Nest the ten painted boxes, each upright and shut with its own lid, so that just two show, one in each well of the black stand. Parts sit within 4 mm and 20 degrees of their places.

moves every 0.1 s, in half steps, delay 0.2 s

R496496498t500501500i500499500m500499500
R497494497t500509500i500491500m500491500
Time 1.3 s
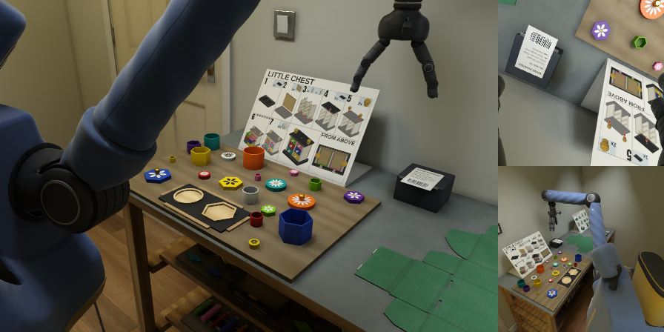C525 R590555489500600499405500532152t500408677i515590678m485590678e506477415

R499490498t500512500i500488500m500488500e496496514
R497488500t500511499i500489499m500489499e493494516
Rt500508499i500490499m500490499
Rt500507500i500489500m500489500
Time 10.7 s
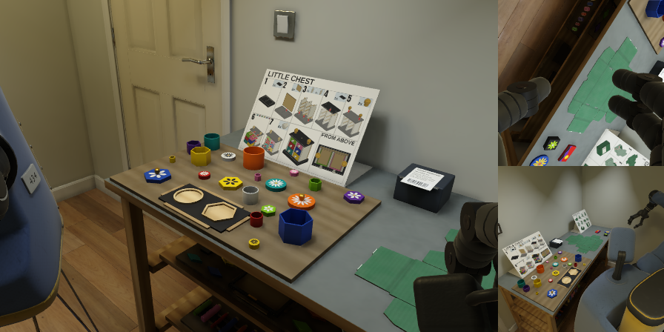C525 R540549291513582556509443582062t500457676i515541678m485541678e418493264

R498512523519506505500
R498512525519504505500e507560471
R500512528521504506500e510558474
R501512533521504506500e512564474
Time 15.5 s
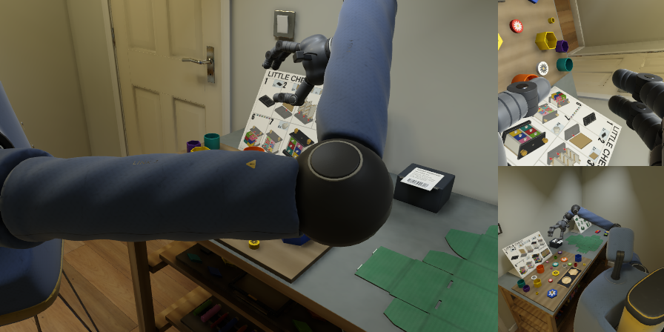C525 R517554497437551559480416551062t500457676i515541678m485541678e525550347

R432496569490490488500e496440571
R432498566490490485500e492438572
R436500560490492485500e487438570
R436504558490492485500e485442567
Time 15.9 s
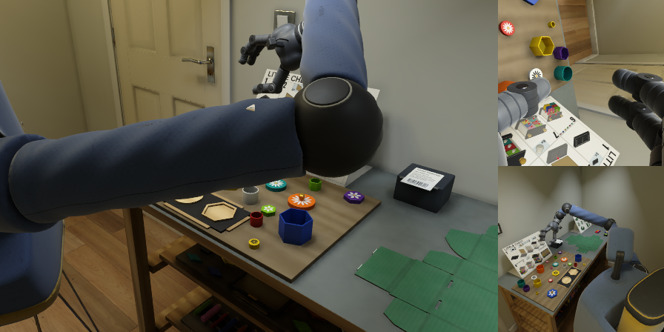C525 R503554512438561549469423555062t500457676i515541678m485541678e525536364

R438506554490494485500e482442564
R438508551490494485500e480444563
R442508545490494485500e477444560
R443512544490494485500e473444561
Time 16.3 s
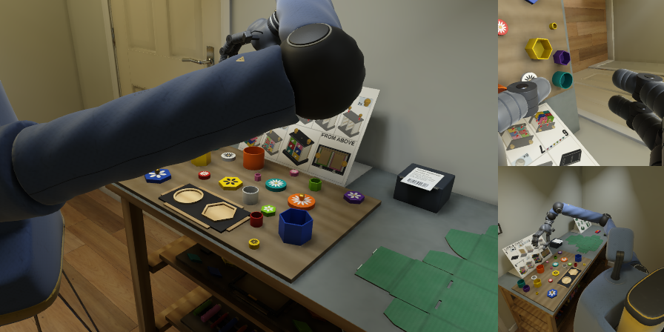C525 R490555524443571541457432559062t500457676i515541678m485541678e522523378

R446512542490494485500e472448557
R448514538490494485500e470450558
R453516534490496485500e469452554
R456518531490496485500e465452552
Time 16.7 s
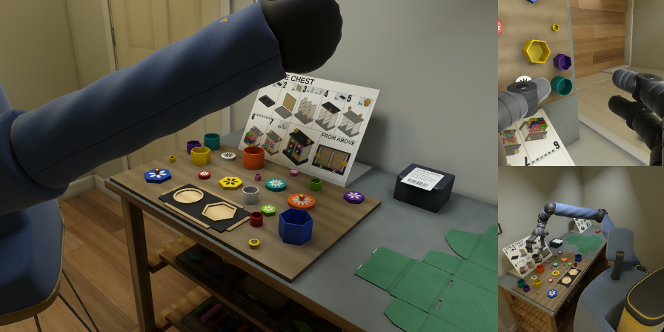C525 R479559533449580532447441562062t500457676i515541678m485541678e516511392

R457518530490496485500e464454550
R460518527493496485500e464456548
R462518523493496485500e464458545
R465520521491496486500e463462546
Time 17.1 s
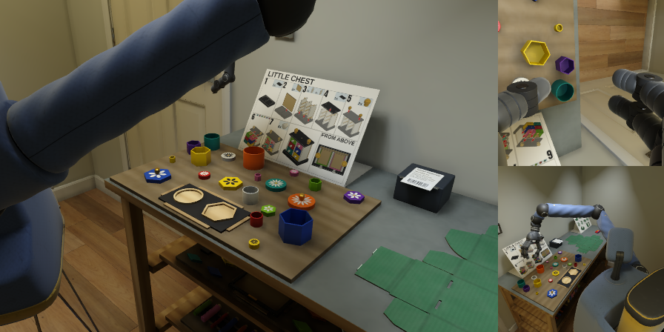C525 R471563539457587525440452564062t500457676i515541678m485541678e509500403

R468518521491498486500e462464545
R470520520493498485500e460464543
R473518517493498485500e461466540
R476518515493498485500e462470539
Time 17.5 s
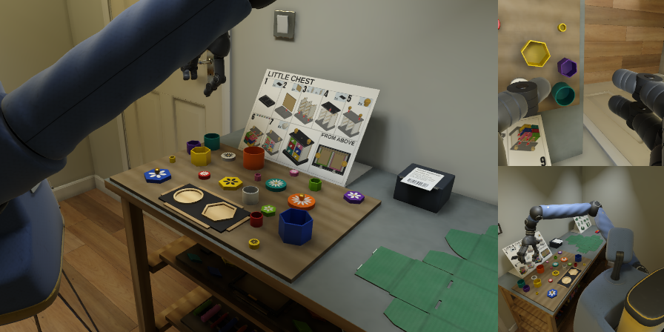C525 R464568543465592518434462565062t500457676i515541678m485541678e500491413

R479518512493498485500e464472538
R480516511494498487500e464474535
R480518511493498488500e463476533
R485518510494500489500e464478532
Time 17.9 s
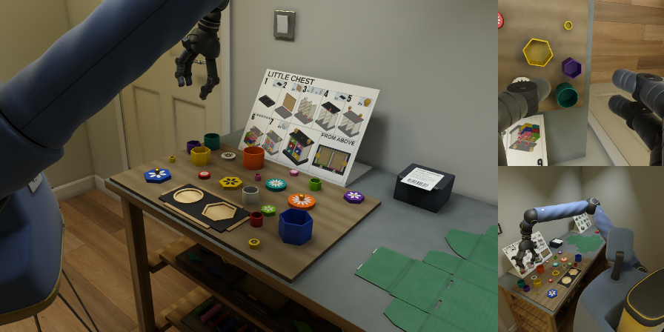C525 R460572546475596513429473565062t500457676i515541678m485541678e492484421

R486514509495500488500e467478529
R488514507495498488500e467480529
R488514507494498489500e466484528
R489514506495500491500e469486525
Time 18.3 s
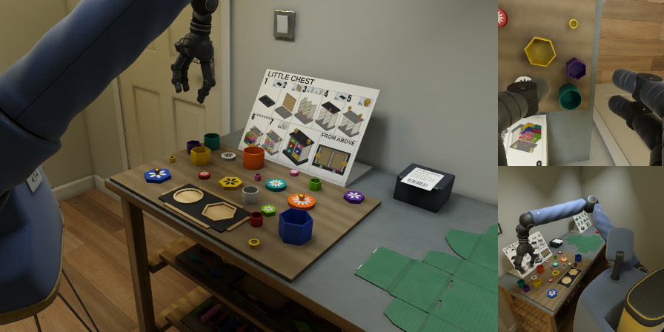C525 R458576548483598508427482566062t500457676i515541678m485541678e484479427

R491512505495500491500e472486523
R493510504497500490500e474486522
R494510505497500490500e475490520
R495508504496500493500e477492519
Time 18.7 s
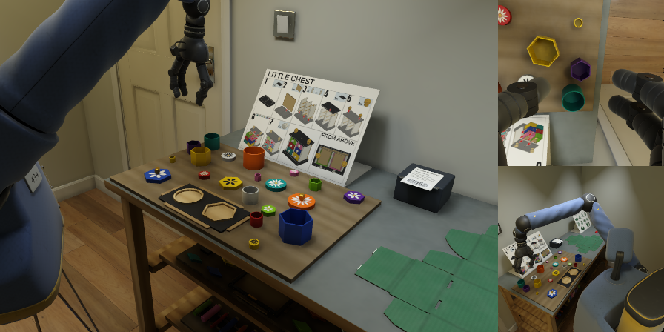C525 R457579549489599505426489566062t500457676i515541678m485541678e477475432

R495506504498500494500e478492518
R495506504498498494500
R496506501498498494500
R497504500498500494500
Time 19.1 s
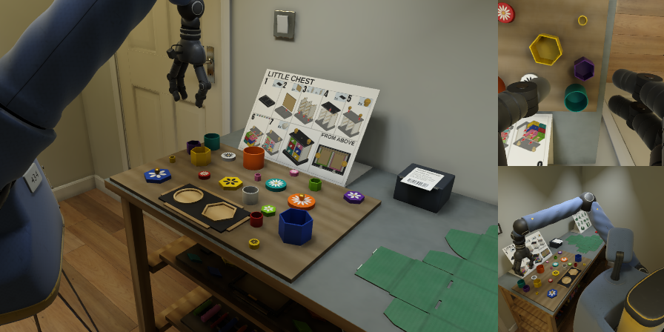C525 R456581549495600502425494566062t500457676i515541678m485541678e472472436

R498504501
R497504503499500496500e486496511
Re485494510
R496500501497500497500
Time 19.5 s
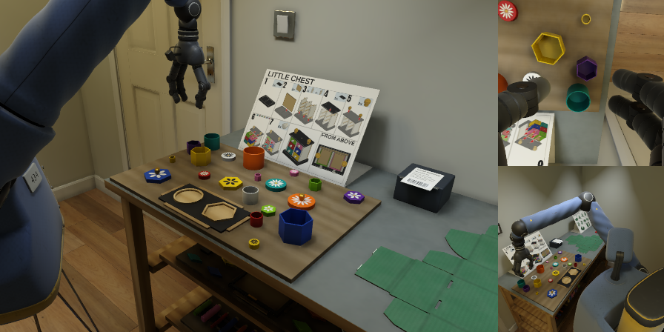C525 R456582550498600501425498566062t500457676i515541678m485541678e469471438

hold
hold
hold
hold
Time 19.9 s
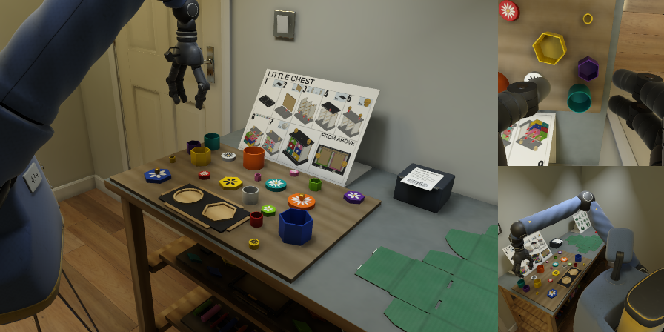C525 R456583550500600500425500566062t500457676i515541678m485541678e467470440

hold
R497500497
hold
R499500498
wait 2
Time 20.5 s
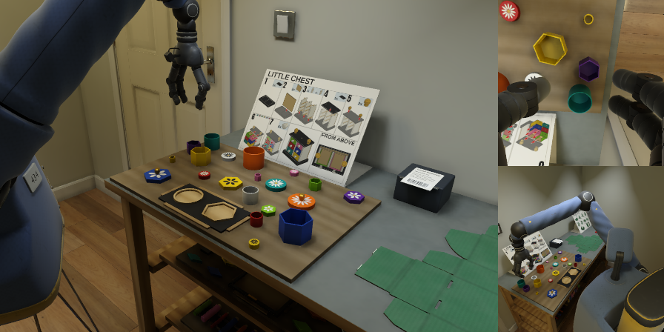C525 R456583549500600500425500566062t500457676i515541678m485541678e467470440

hold
R501504504502500499500
R506512511
R512524518
R519532526
R525544534
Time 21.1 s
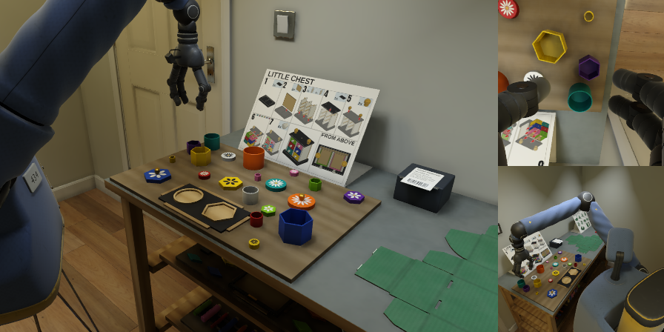C525 R457584550500600500425500566062t500457676i515541678m485541678e468471440

R529550541
R532558546e505542550
R535560549e502544553
R531556544e504544546
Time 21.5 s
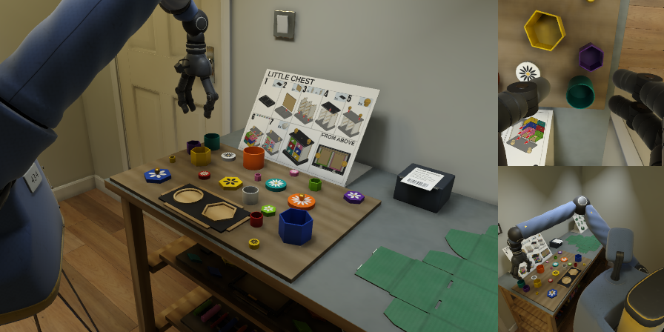C525 R463593557500600500425500566062t500457676i515541678m485541678e469478448

R525546537
R520534528
R514522520
R506510508
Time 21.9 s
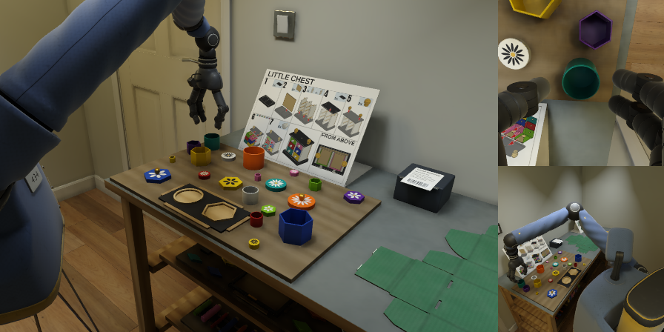C525 R470606567500600500425500566062t500457676i515541678m485541678e469486458

R501502502
hold
hold
R498506501
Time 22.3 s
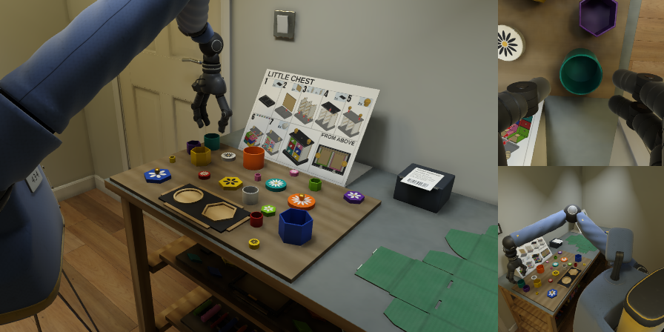C525 R472609569500600500425500566062t500457676i515541678m485541678e470489461

R500516503
R503522503
R503520503
R501518502
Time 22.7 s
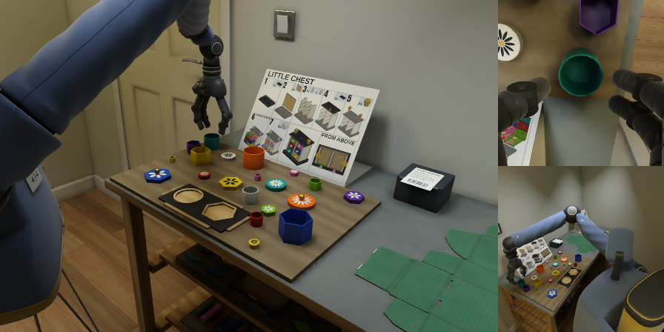C525 R472612570500600500425500566062t500457676i515541678m485541678e470491461

R499514498
R499512498
R499510498
R499508498
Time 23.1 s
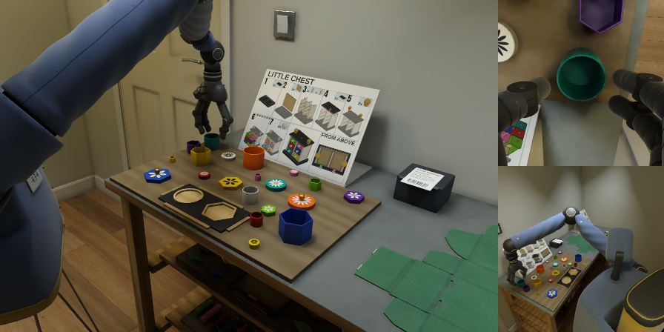C525 R473616570500600500425500566062t500457676i515541678m485541678e472493462

R499506498
hold
hold
hold
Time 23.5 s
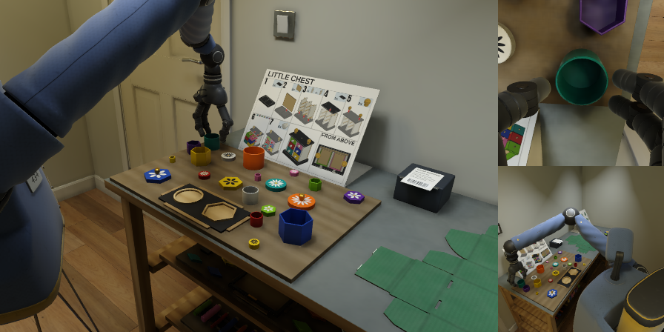C525 R473618570500600500425500566062t500457676i515541678m485541678e472495463

hold
hold
R499498498
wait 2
Rt500505500i500495500m500495500
hold
Rt500505500i500495500m500495500
Rt500501500i500499500m500499500
Rt500503500i500497500m500497500
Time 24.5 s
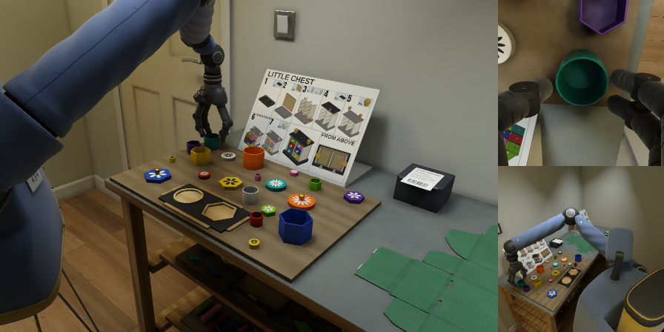C525 R473618570500600500425500566056t500460676i515539678m485539678e473495463

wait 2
Rt500505499i500496499m500496499
R499496498t500505499i500495499
R499494498t500506499i500494499m500496499
R499488498
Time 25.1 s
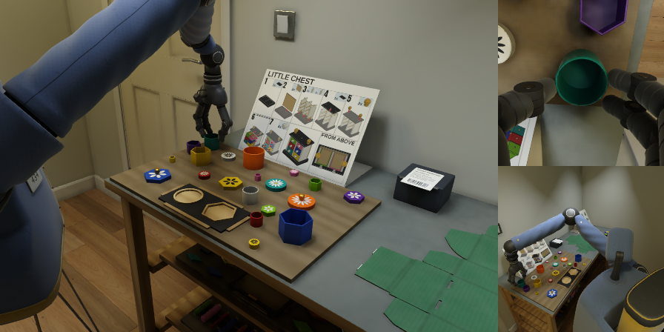C525 R473618570500600500425500566048t500464676i515536678m485533678e473495463

R499482498t500504499i500495499m500499500
R505472493t500502500i500496500m500501501e494484492
R514462483t500501500
R530456467i500497499m500502500
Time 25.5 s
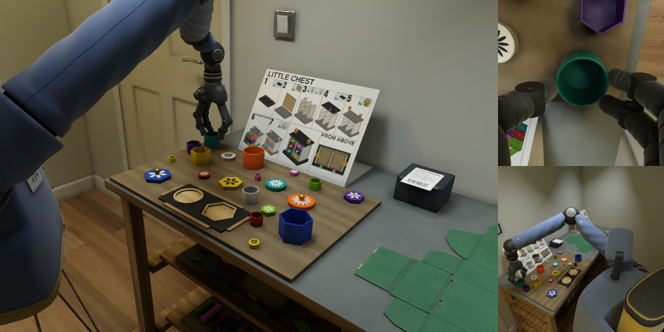C525 R473616570500600500425500566046t500465676i515536678m485531677e472494462

R546456452t500501500i500497499m500501500
R561456439m500501500
R568458431e526472437
R571462429t500501500i500498500m500501500e525472436
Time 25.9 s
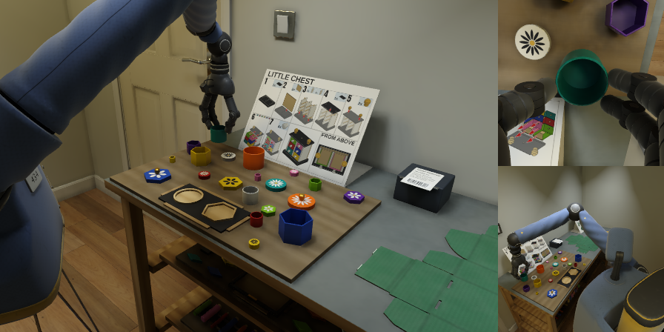C525 R481607562500600501425500566048t500464677i515536678m485533678e474488455

R572464428e523476437
R569470430e521482441
R560480441e518488452
R547488453
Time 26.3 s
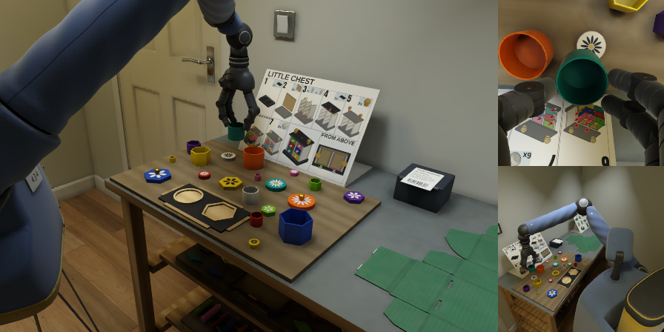C525 R496599547500600501425500566049t500464677i515536678m485533678e479481440

R533498468
R516504482
R505502493
hold
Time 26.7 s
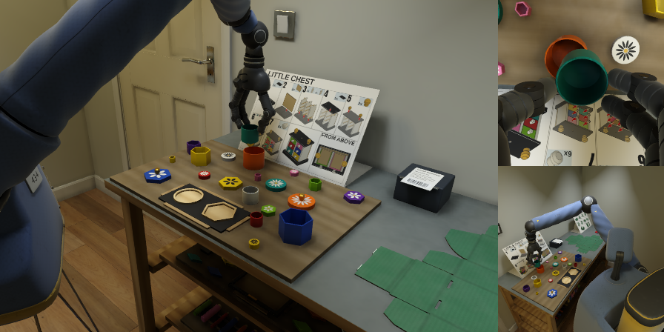C525 R506598537500600501425499566049t500463677i515536678m485534678e483479430

hold
hold
hold
hold
R497498503
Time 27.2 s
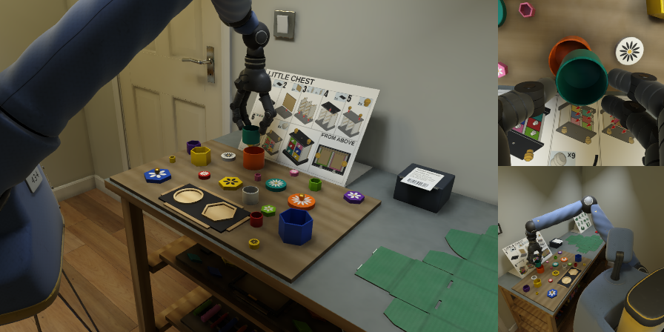C525 R506598537500600500425500566049t500464677i515536678m485534678e483479430

hold
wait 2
R502504496
R507510489
R510514487501500502500
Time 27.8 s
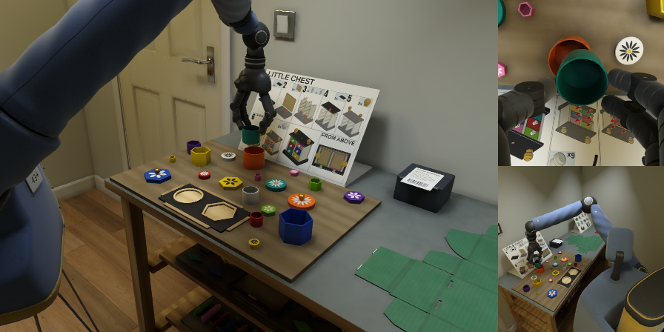C525 R506598537500600500425500566049t500464677i515536678m485534678e483479430

R508514488
R506514492501500502500
R500510497501500502500
R498508501
